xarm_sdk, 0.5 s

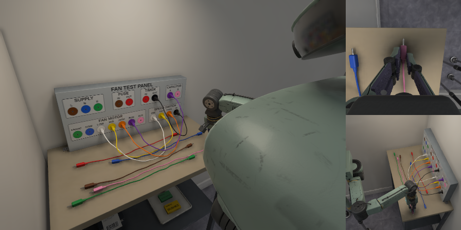R 608 -315 25, 1 -29 -96, -100 -2 0, 12. Base. Camera 122 272 529, 74 -49 -46, -52 -85 7
arm.set_servo_cartesian([607.9, -315.3, 24.7, -179.8, -16.9, -89.1])
arm.set_gripper_position(87)
base.move(0.0, 0.0, 0.0)

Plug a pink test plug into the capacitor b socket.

arm.set_servo_cartesian([623.5, -310.8, 75.4, -179.8, -16.9, -81.5])
arm.set_gripper_position(2)
base.move(0.1, 0.0, 0.0)
